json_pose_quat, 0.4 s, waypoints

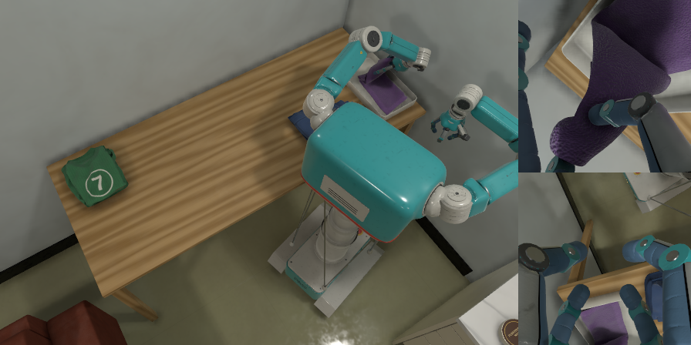R 342 -101 1054, 0 0 -100, -19 98 0, 42, tips 0 -28 124, 28 0 123, 0 28 123, -28 0 123. L 609 279 929, 24 57 -79, -18 -77 -61, 0, tips 0 -7 112, 75 0 122, 0 -19 124, -91 0 113. Base. Camera -748 -201 2351, 34 33 -88, 69 -72 0
{"right": {"position": [0.342, -0.101, 1.054], "rotation": [0.002, -0.097, 0.995, 0.000], "gripper": 0.042, "thumb": [0.000, -0.028, 0.124], "index": [0.028, 0.000, 0.123], "middle": [0.000, 0.028, 0.123], "ring": [-0.028, 0.000, 0.123]}, "left": {"position": [0.609, 0.279, 0.929], "rotation": [0.315, -0.937, 0.125, -0.083], "gripper": 0.000, "thumb": [0.000, -0.007, 0.112], "index": [0.075, 0.000, 0.122], "middle": [0.000, -0.019, 0.124], "ring": [-0.091, 0.000, 0.113]}, "base": [0.000, 0.000, 0.000]}

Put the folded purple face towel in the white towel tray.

{"right": {"index": [0.028, 0.000, 0.124]}, "left": {"position": [0.606, 0.267, 0.922], "rotation": [0.330, -0.932, 0.125, -0.083], "thumb": [0.000, -0.013, 0.107], "middle": [0.000, -0.001, 0.115], "ring": [-0.090, 0.000, 0.113]}}
